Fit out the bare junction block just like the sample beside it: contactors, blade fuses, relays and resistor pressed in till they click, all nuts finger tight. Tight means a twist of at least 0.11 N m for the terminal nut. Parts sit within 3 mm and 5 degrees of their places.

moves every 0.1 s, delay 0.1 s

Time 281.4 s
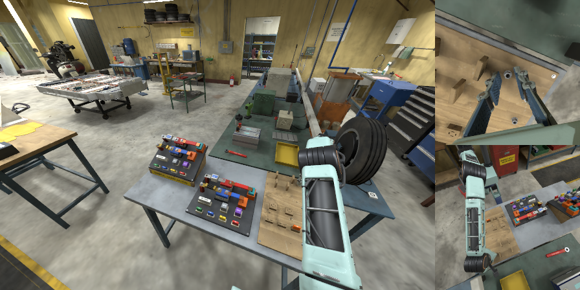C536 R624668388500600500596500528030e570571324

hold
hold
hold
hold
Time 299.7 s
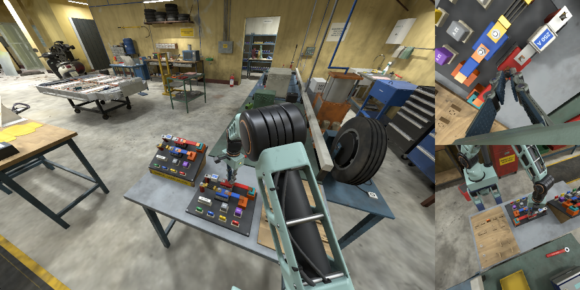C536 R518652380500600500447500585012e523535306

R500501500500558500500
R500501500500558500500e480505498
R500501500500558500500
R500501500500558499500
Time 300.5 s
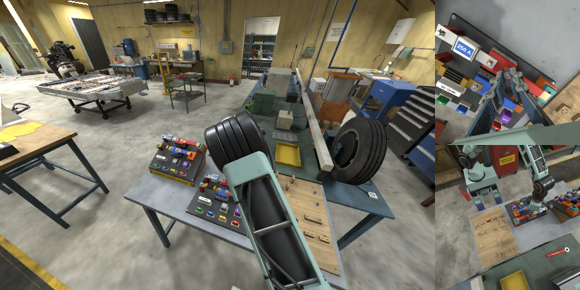C536 R518653379500600500597500526012e507540303

R500501501500557499500
R500501501500558500500e482512498
R500501501500557500500
R501501501500557499500
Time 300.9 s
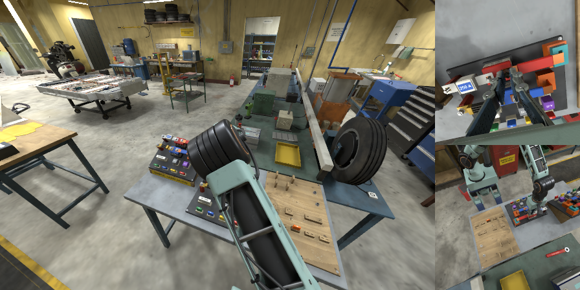C536 R518653379500600500588500453012e501543303

R501501500500558499500e483513498
R501501500500558500500
R501501500500558499500
R501501500500558499500e484515499
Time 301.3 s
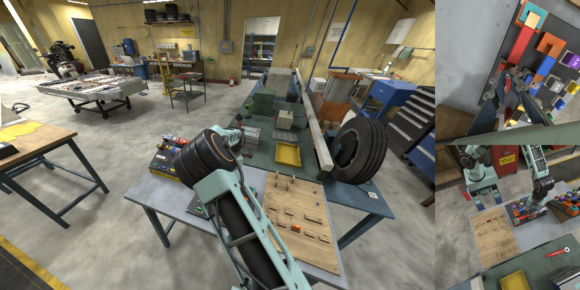C536 R518653379500600500509500400012e493549302

R501501500500557500500
R501501500500557500500
R501501500499557499500e488516500
R501501500499558499500
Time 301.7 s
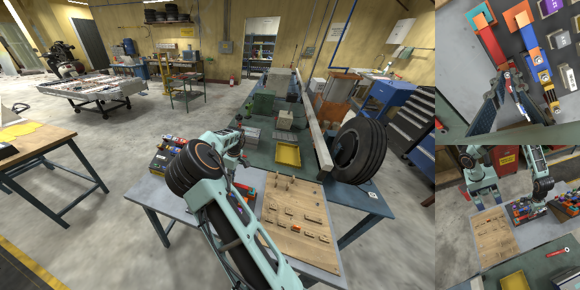C536 R518653379500600500438500422012e489554301

R501501500500554500500e489515500
R501501500500534500500
hold
hold
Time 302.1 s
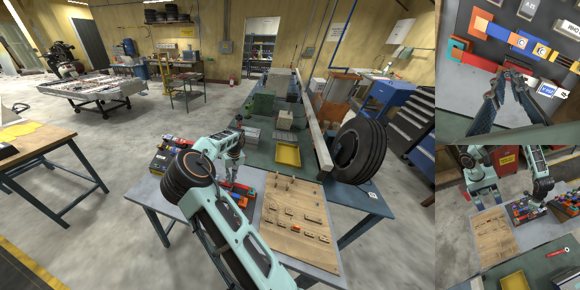C536 R519653379500600500404500473012e485560301

hold
R500501499500500499510
hold
hold
hold
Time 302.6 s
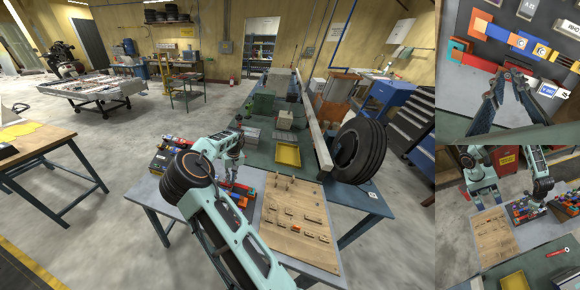C536 R519653379500600500404500473020e485560301

R500498501500487500500
R500496500500464500500
R500495500500448501500
R500497500500443500500e510487500
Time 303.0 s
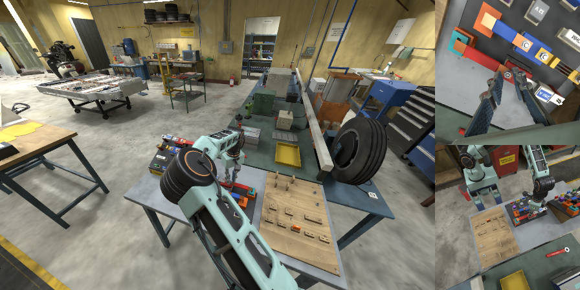C536 R519653379500600500413500450022e486557301

R500499501500442500500
R500500500500442500500
R501500500500442500500e512487501
R500500499500442500500
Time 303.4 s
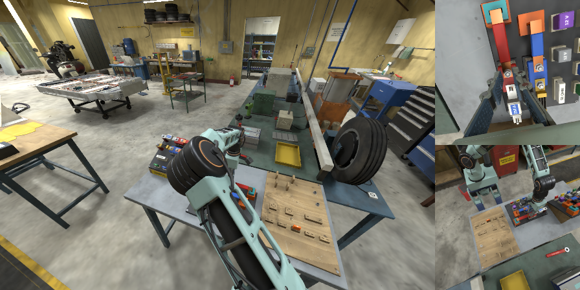C536 R519652379500600500482500402022e492551301

R499500500500443500500
R500500500500443500500e514489501
R500500500500442500500
R500500500500443500500
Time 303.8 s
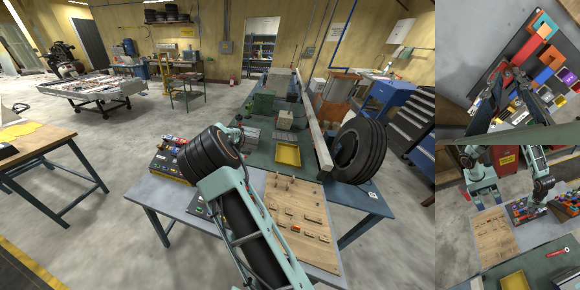C536 R518652379500600500564500424022e497546302

R500499500500443500500e515490502
R500500500500442500500
R500500500500443500500
R500500500500443500500e516492503
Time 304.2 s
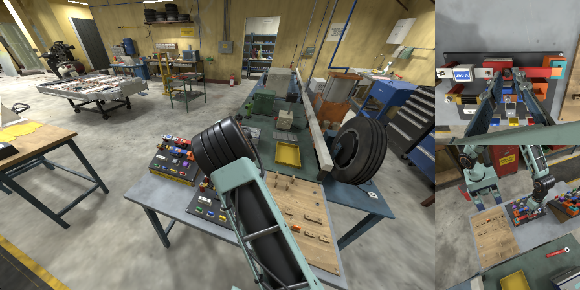C536 R518652379500600500600500500022e504541302

R500500500500443500500
R499500500500442500500
R501499500500443500500e516495503
R501499500500442500500
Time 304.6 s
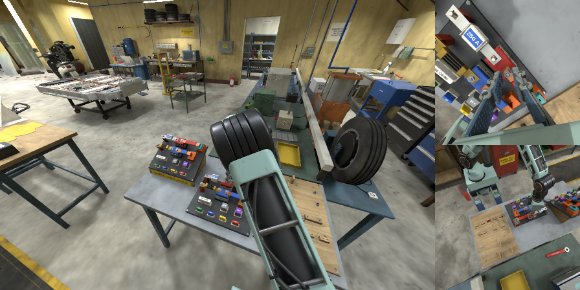C536 R518652379500600500555500583022e513537304

R499501500500442500500
R500502500500443500500
R500503500500443500500e515498504
R500503500500442500500
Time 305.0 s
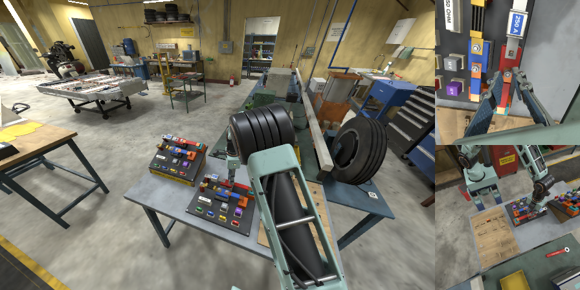C536 R518652379500600500483500598022e520535305

R500502500500456500500
R500501500500479500500
R500500500500495500478
hold
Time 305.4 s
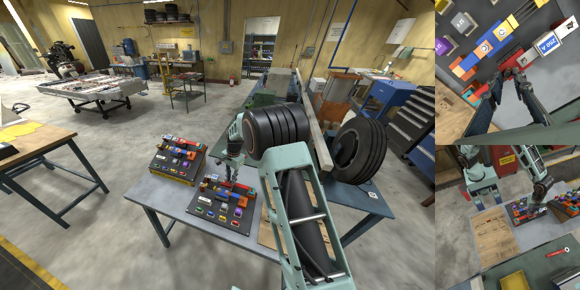C536 R518653380500600501428500570022e524535306

hold
R500500500
hold
hold
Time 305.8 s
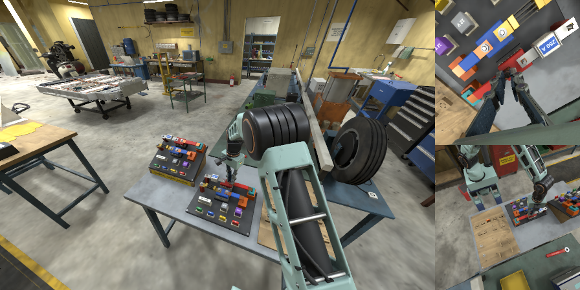C536 R518653380500600501428500570012e524535306

R500500500500513500500
R500500500500536500500
R500500500500552500500e482503497
R500500500500557500500
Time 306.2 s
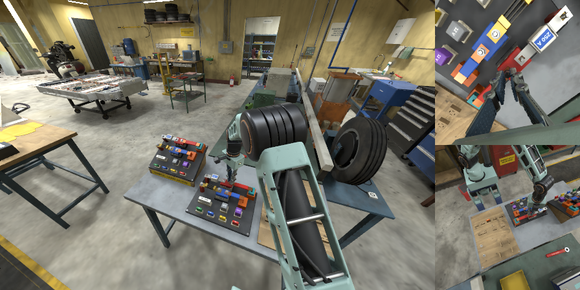C536 R518653380500600500448500585012e523535306

R500500500500558500500
R500500500500558500500e481506497
R500500500500557500500
R500500500500557499500
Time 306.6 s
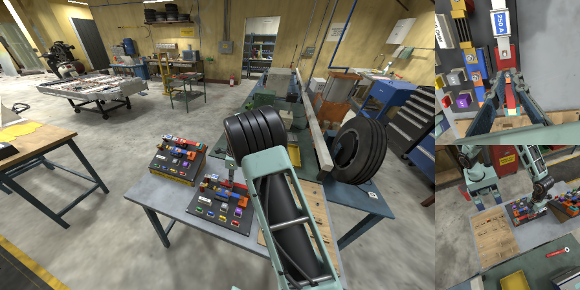C536 R518653379500600500531500595012e515537304

R500500500500557500500
R500500500500558500500e481508499
R500500500500558500500
R500500500500558499500
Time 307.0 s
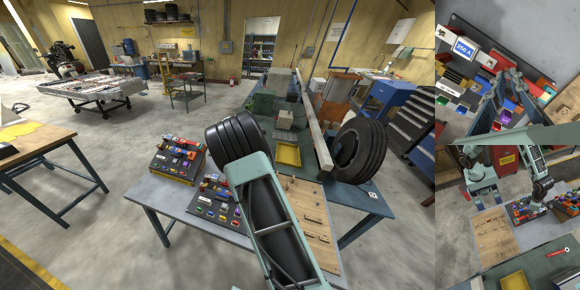C536 R518653379500600500593500537012e507540303

R500500500499557500500e483512499
R500500500499557500500
R500500500500557499500
R500500500500557499500e484512498
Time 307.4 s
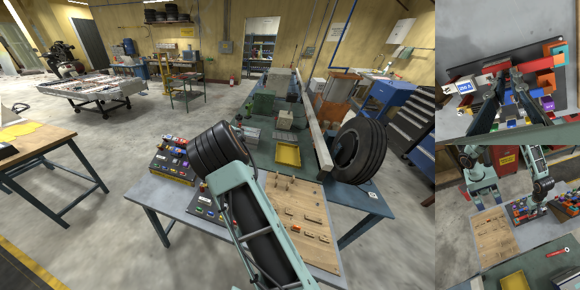C536 R518653379500600499588500452012e500544303

R501500500500558500500
R501500500500558499500e484514498
R501500500500558499500
R501500500500557499500
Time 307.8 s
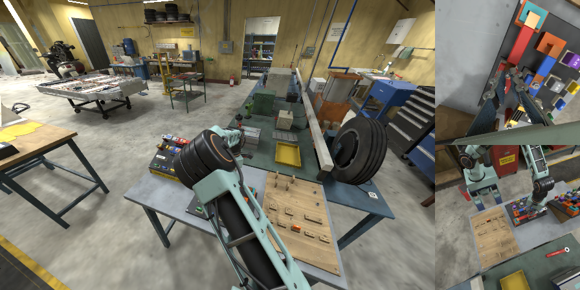C536 R518653379500600500520500402012e493549302

R501500500500558500500e486515499
R501500500500557500500
R500500500500558499500
R500500500499558499500e489515499
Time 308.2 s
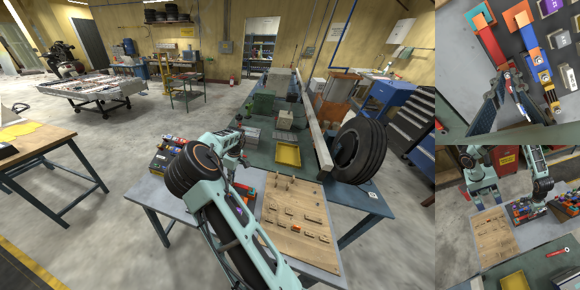C536 R519653379499600500438499422012e488555301

R500500500500544500500
R500500500500521500500
hold
R500500500500501500500
